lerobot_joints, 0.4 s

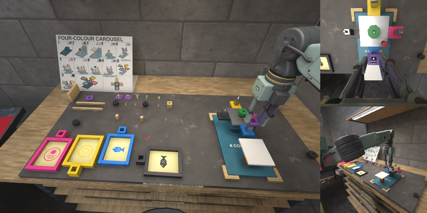R joints 90 107 -76 101 -71 100 14, 610 -286 173, 0 0 -100, 2 -100 0, 31. Torso joints 617. Base. Camera 239 5 552, 73 5 -68, 7 -100 0
{"j1.pos": 89.8, "j2.pos": 106.8, "j3.pos": -76.4, "j4.pos": 100.7, "j5.pos": -70.7, "j6.pos": 99.9, "j7.pos": 13.5, "grip.pos": 26, "t1.pos": 617.4, "forward.pos": 0.0, "left.pos": 0.0, "turn_left.pos": 0.0}

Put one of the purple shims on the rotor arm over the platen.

{"j1.pos": 90.2, "j2.pos": 105.0, "j3.pos": -78.3, "j4.pos": 102.5, "j5.pos": -72.6, "j6.pos": 97.9, "j7.pos": 14.1, "grip.pos": 0, "t1.pos": 617.4, "forward.pos": 0.0, "left.pos": 0.0, "turn_left.pos": 0.0}
